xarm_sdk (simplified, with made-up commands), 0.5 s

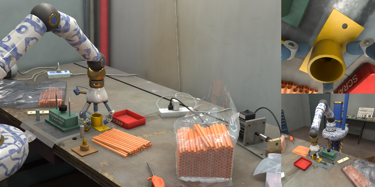R 585 111 20, 0 0 -100, 100 1 0, 58, tips 0 -37 139, 32 19 138, -32 19 138. Base. Camera -387 -1312 718, 61 72 -32, 77 -64 2
arm.set_servo_cartesian([584.9, 110.9, 20.3, -179.9, 0.2, 90.4])
arm.set_gripper_position(349)
arm.move_thumb(0.0, -37.0, 138.7)
arm.move_index(32.2, 18.6, 138.5)
arm.move_middle(-32.3, 18.6, 138.5)
base.move(0.0, 0.0, 0.0)

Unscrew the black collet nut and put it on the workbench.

arm.set_servo_cartesian([573.0, 122.0, 110.5, -179.7, 0.0, 88.9])
arm.set_gripper_position(351)
arm.move_thumb(0.0, -38.0, 138.3)
arm.move_index(32.1, 19.0, 138.7)
arm.move_middle(-32.2, 18.7, 138.6)
